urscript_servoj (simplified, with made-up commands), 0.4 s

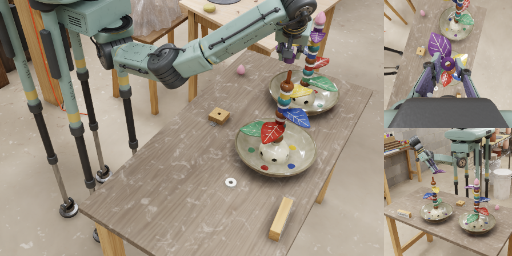R joints 27 106 -58 55 119 -111 -57, 782 125 406, -13 51 -85, 97 25 0, 31. Torso joints 593. Base. Camera 1083 -851 998, -40 63 -67, 84 55 0
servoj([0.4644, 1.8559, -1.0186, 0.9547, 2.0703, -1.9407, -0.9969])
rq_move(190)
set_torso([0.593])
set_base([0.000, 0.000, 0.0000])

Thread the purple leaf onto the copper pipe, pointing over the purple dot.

servoj([0.4420, 1.8860, -1.0377, 0.8806, 2.0306, -1.9597, -1.0243])
rq_move(209)
